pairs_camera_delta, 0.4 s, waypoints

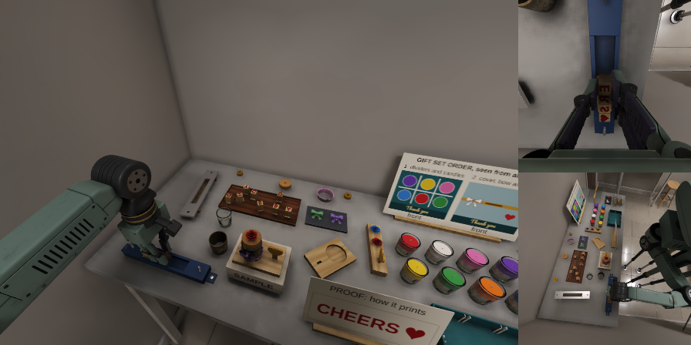R -242 199 534, 0 78 62, -31 59 -74, 18. Base. Camera 539, 0 -78 -62

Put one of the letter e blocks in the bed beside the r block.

position x=+0 y=+0 z=+0 rotation rx=+0.0 ry=-0.2 rz=+0.2 grip=+6 | base forward=+0 left=+0 turn_left=+0.0
